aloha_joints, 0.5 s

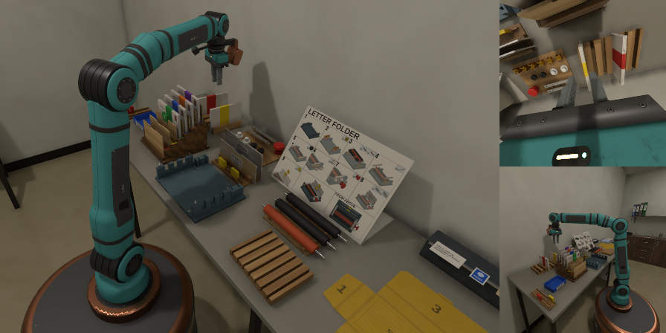R joints -21 6 84 -1 88 29, 683 230 249, 3 0 -100, 15 99 1, 27. Camera -162 -809 802, 58 56 -59, 72 -69 6
[-0.358, 0.102, 1.462, -0.011, 1.542, 0.507, 0.24]

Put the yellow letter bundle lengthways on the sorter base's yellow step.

[-0.323, 0.183, 1.510, 0.002, 1.442, 0.484, 0.24]
